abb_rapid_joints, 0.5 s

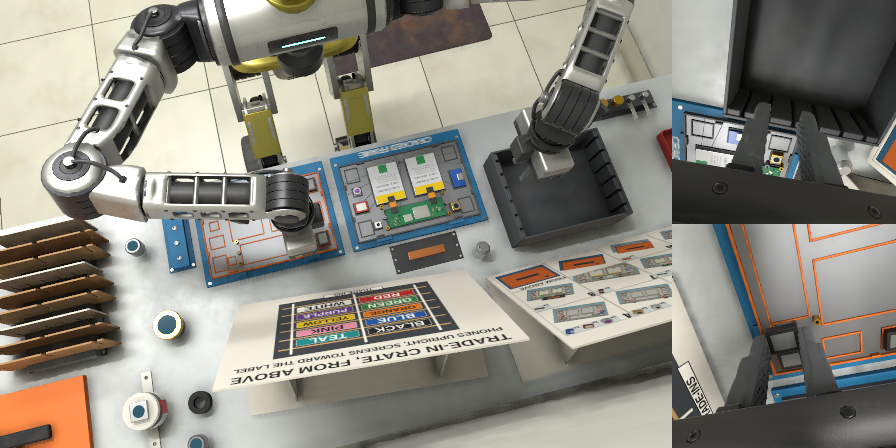R joints 106 31 -99 110 -78 84 -13, 392 -84 47, 0 1 -100, -100 0 0, 25. L joints 126 70 -114 112 -75 95 -50, 381 325 96, 0 0 -100, 100 -1 0, 24. Torso joints 228. Base. Camera 668 -67 989, -29 5 -96, 25 97 -2
T_ROB_R: MoveAbsJ [105.8,31.4,-99.4,109.6,-77.7,83.9,-13.4], vmax, fine, tool0;
T_ROB_R: g_MoveTo 25.0;
T_ROB_L: MoveAbsJ [126.1,70.2,-113.8,112.5,-75.3,95.0,-50.0], vmax, fine, tool0;
T_ROB_L: g_MoveTo 24.1;
Set_torso [228.4];
Set_base [0.0,0.0,0.0];

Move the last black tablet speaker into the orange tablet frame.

T_ROB_R: MoveAbsJ [107.1,51.4,-101.6,115.8,-79.6,86.8,-26.7], vmax, fine, tool0;
T_ROB_R: g_MoveTo 19.1;
T_ROB_L: MoveAbsJ [126.0,70.3,-113.9,112.6,-75.4,94.9,-49.9], vmax, fine, tool0;
Set_base [-0.1,0.0,0.0];
